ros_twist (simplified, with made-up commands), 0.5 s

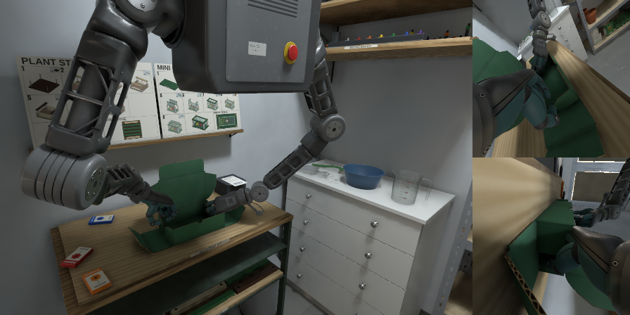R 303 -111 923, 84 12 -52, -9 99 8, 0, tips 15 42 123, 22 53 126, 7 53 126, -12 53 122. L 273 112 960, 6 -3 -100, 3 100 -3, 10, tips 18 -29 107, 18 -65 108, 7 -43 74, -10 -41 66. Base. Camera -505 443 1446, 73 -62 -29, -64 -77 2

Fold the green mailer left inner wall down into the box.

right_twist: {linear: {x: 0.000, y: 0.000, z: 0.000}, angular: {x: 0.00, y: 0.00, z: 0.00}}
right_gripper: {position: 0.000}
right_thumb: {thumb_x: 0.000, thumb_y: 0.000, thumb_z: 0.000}
right_index: {index_x: 0.000, index_y: 0.000, index_z: 0.000}
right_middle: {middle_x: 0.000, middle_y: 0.000, middle_z: 0.000}
right_ring: {ring_x: 0.000, ring_y: 0.000, ring_z: 0.000}
left_twist: {linear: {x: -0.003, y: 0.053, z: 0.046}, angular: {x: -0.13, y: 0.05, z: 0.00}}
left_gripper: {position: 0.010}
left_thumb: {thumb_x: 0.000, thumb_y: 0.000, thumb_z: 0.000}
left_index: {index_x: 0.000, index_y: 0.000, index_z: 0.000}
left_middle: {middle_x: 0.000, middle_y: 0.000, middle_z: 0.000}
left_ring: {ring_x: 0.000, ring_y: 0.000, ring_z: 0.000}
cmd_vel: {linear: {x: 0.000, y: 0.000}, angular: {z: 0.000}}
